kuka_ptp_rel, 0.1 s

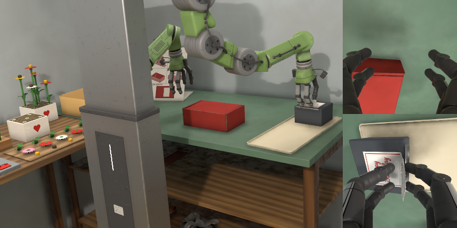R joints 19 9 39 52 149 108 -50, 592 -359 108, 21 -1 -98, -98 5 -21, 13, tips 18 -15 147, 18 14 147, -18 14 147, -18 -17 147. L joints 1 -21 53 84 132 133 -41, 476 199 150, 17 -1 -98, 97 15 17, 90, tips 18 53 147, 18 -53 147, -18 -53 147, -18 53 147. Torso joints 766. Base. Camera -1084 -1077 629, 72 63 -29, 63 -77 -9

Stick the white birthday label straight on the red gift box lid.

R: PTP_REL {A1 0.01, A2 -0.28, A3 0.17, A4 0.21, A5 -0.07, A6 0.14, A7 -0.08}
R: GRIP(3.7)
R: SET_thumb({thumb_x 0.0, thumb_y 1.5, thumb_z 0.0})
R: SET_index({index_x 0.0, index_y -1.6, index_z 0.0})
R: SET_middle({middle_x 0.0, middle_y -1.6, middle_z 0.0})
R: SET_ring({ring_x 0.0, ring_y 1.4, ring_z 0.0})
L: GRIP(90.2)
